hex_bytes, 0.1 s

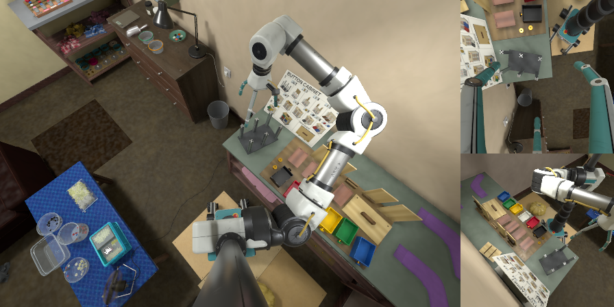R 99 630 457, 0 100 0, -99 0 -13, 175, tips 0 -96 200, 83 48 200, -83 48 200. Base. Camera 1053, -1 93 36, 100 1 0

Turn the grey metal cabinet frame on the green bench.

7767B59267FF8047BF000800800800800800800800800800800800800
